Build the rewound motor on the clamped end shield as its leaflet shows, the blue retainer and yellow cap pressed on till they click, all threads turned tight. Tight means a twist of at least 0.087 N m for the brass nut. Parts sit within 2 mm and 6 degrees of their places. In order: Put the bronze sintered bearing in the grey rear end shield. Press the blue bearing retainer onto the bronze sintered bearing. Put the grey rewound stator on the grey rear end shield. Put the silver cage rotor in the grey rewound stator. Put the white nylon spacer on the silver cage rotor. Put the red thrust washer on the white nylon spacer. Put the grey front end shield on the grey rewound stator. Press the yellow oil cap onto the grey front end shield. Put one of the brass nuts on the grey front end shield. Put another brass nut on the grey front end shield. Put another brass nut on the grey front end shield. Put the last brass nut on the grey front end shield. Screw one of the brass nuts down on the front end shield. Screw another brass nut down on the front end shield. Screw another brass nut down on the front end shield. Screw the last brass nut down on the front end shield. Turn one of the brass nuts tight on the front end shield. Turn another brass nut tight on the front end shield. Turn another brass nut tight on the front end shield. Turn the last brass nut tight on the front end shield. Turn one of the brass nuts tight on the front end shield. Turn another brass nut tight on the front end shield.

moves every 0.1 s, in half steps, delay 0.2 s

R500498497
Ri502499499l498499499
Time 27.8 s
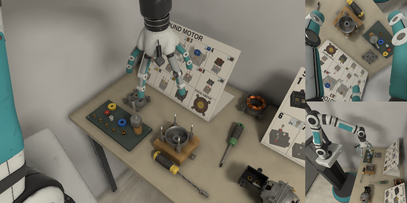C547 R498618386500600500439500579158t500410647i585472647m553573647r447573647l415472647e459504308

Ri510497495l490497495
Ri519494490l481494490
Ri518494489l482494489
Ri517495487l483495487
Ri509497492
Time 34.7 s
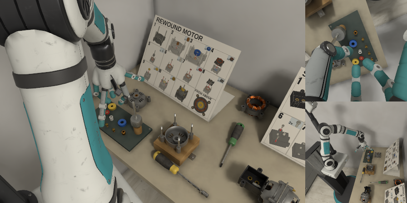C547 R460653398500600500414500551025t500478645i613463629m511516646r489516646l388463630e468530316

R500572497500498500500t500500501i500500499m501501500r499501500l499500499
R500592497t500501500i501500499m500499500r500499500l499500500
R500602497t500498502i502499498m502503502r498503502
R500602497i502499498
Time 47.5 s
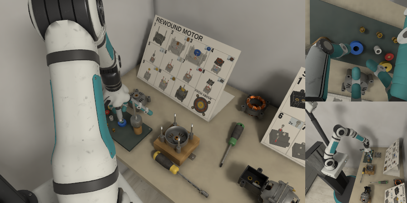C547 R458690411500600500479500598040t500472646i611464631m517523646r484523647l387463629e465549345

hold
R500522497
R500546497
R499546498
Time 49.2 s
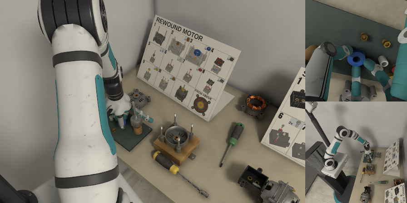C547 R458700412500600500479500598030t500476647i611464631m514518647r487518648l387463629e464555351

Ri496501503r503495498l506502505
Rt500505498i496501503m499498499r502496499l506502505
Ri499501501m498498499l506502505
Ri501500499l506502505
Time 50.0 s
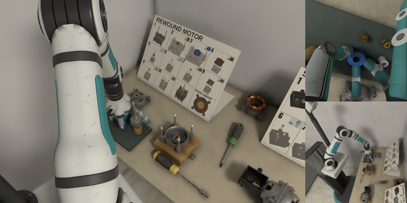C547 R458700411500600500479500598028t500477647i602467639m514518646r488517647l398467638e464555351

R500444497l502501502
R500424497m497497498r503496498l504501502
R500416497i504499497l501500500
R499412498t500505498l501500500
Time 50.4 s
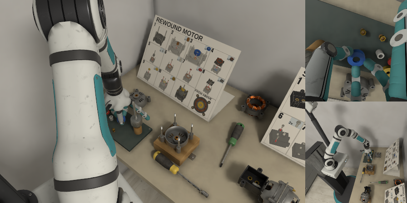C547 R458692411500600500479500598028t500478646i600468640m514518647r487517647l401468640e465551347

R499412498i503499498l502501501
R500412497l504501502
R500412497r504496498
R500414497
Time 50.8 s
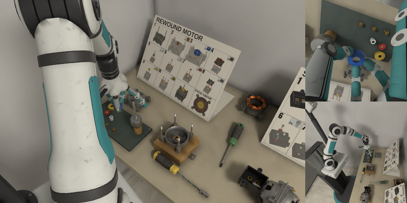C547 R458672412500600501479499598028t500478646i601467639m513518646r487517647l404469641e466542337

R503422497
R518444490
R539466478498496501500
R568484463498492501500
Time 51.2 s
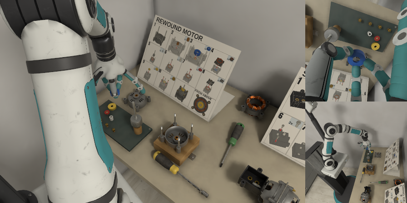C547 R459655411500600501479499598028t500478646i603467638m514518646r488517647l406469642e467535327

R591496454500492500500
R602506448500492497500
R602516445499492498500
R599528448500492500500
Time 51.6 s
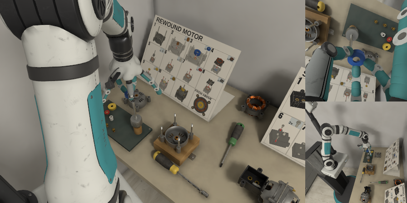C547 R475652403499600500474500597028t500478646i603467638m514518646r488517647l406469642e472532320

R596538450500490500500
R592552451499492498500
R583566456500494497500
R566582464500494497500
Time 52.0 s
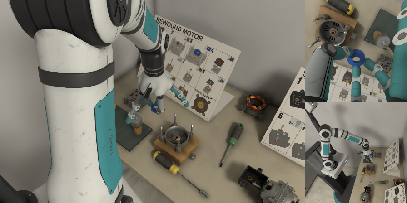C547 R497660391499600500468499595028t500478646i603467638m514518646r488517647l406469642e478530316

R550592472499494498500
R527582483
R511562491
R502532496
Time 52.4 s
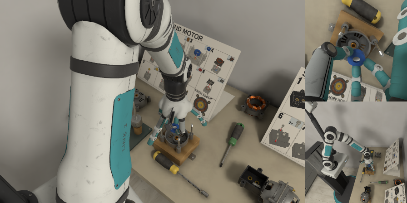C547 R510678384499600499464500593028t500478646i603467638m514518646r488517647l406469642e486535323

R500508497502500499500
hold
hold
R499504498
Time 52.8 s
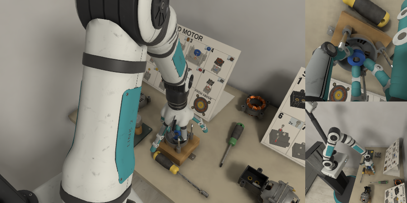C547 R511685384500600500464500593028t500478646i603467638m514518646r488517647l406469642e489539329

R502512499
R502514499
R500512497i499500500m496497498
hold
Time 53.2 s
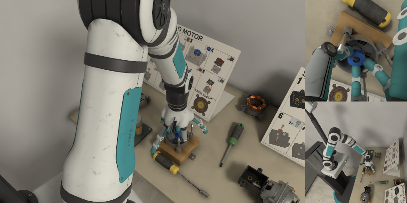C547 R511686384500600500464500593028t500478646i603467638m514518646r488517647l406469642e490539330

R499500498
Ri496501503
R500498497i494502504
Ri496502503
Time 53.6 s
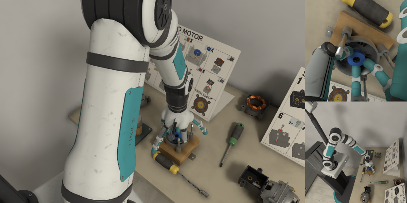C547 R511688384500600500464500593028t500478646i601467639m513518646r488517647l406469642e490540331

Ri499500500
Rt500502499m498498499r502498499
Rt500501500i502499499m500499500r500499500
Rt500499500m500501500r500501500
Rm500501500r500501500
Rt500499500m501501500r499501500
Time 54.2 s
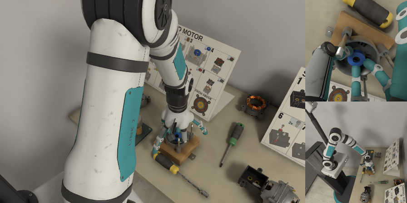C547 R511688384500600500464500593029t500477647i598468641m514518646r487517647l406469642e490540331

Rt500499500m501502500r499502500
Rt500496500i499500500m502504500r497504500
Rt500497500m503504500r497504500
Rt500499500m503504500r497504500
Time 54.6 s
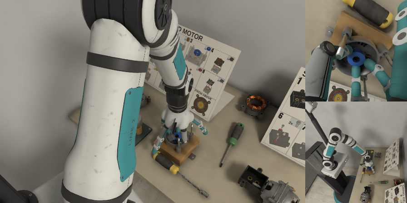C547 R511688384500600500464500593031t500475647i599468641m514519646r487518647l406469642e490540331

Rm503504501r497504501
R499494498m503504501r497504501
R497486497r497504501
R497486497r498504501
Ri505499497m500499500r499501500l494498496
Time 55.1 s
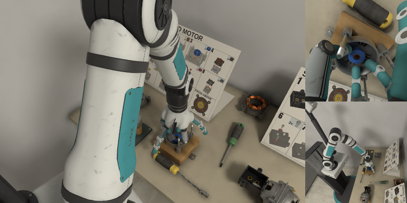C547 R511687384500600500464500593037t500473647i598468641m516522646r485521646l406469642e490540331

Ri510497493m499498501r500499500l489497493
Ri511497492r501499500l489496493
Ri509497493m499499500r501499500l491497494
Rt500504500i506498494m498498500r502497500l491497492
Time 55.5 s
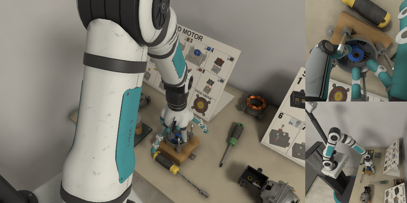C547 R511686384500600500464500593040t500473647i603466638m517523646r483523647l401468639e490539330

Rt500508500m496495500r504494500l493498494
Rt500510500m495493500r506492500
Rt500506500m494491500
Rt500505499m496495499r504495499
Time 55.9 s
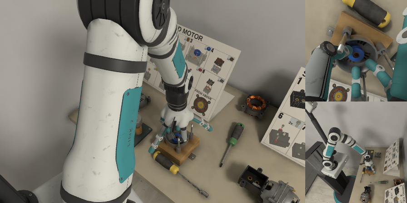C547 R511686384500600500464500593033t500477647i609464632m515521647r485520647l389464631e490539330

Rt500502499m498497499
Rt500505498i503499497m498497498r502497498l502501502
Rt500501500i504499496m499499500r501499500l500500501
Rm499499500r501499500
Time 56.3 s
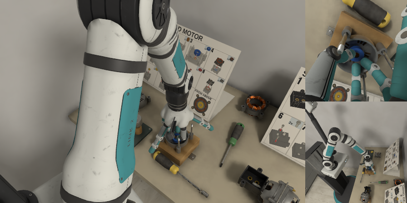C547 R511686384500600500464500593016t500485646i608465633m510513646r490513647l387463629e490539330

Rt500503498i502499498m498497498r502497498l503501503
R499502498t500500501i504499496m500499500r500499500l501500500
R499508498t500501500m500499500r500499500
R500514497t500503499i502499498m498498499r502498499l501500500
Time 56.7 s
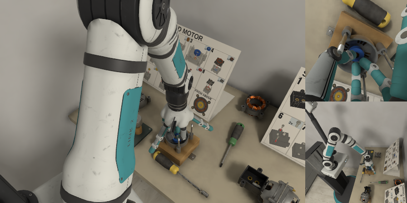C547 R511686384500600500464500593010t500488645i608465633m508511645r492511645l389464631e490539330

R500514497t500499501i504499496m500500501r500500501l496499496
R500510497t500498501l496499496
R499510496t500496502i504499496m501502502r499502502l496499496
R499512496t500496502l496499496
